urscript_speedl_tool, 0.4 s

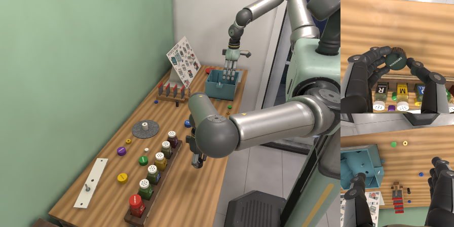R 320 589 1157, -1 100 1, -37 0 -93, 126, tips 0 -75 145, 23 74 147, 0 74 147, -23 74 147. L 84 753 643, 1 100 0, -38 0 -93, 40, tips 0 27 144, 23 -21 145, 0 -31 147, -23 -22 145. Base. Camera 859, -3 60 80, 100 5 0

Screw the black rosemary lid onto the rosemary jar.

speedl(in_tool([0.000, -0.001, 0.001, 0.00, 0.00, 0.00]), a=5) # right
rq_move(0) # right
set_thumb([0.000, 0.000, 0.000]) # right
set_index([0.000, 0.000, 0.000]) # right
set_middle([0.000, 0.000, 0.000]) # right
set_ring([0.000, 0.000, 0.000]) # right
speedl(in_tool([-0.176, -0.057, -0.126, 0.00, 0.00, -1.87]), a=5) # left
rq_move(204) # left
set_thumb([0.000, 0.000, 0.000]) # left
set_index([0.000, 0.000, 0.000]) # left
set_middle([0.000, 0.000, 0.000]) # left
set_ring([0.000, 0.000, 0.000]) # left
set_base([0.000, 0.000, 0.000])
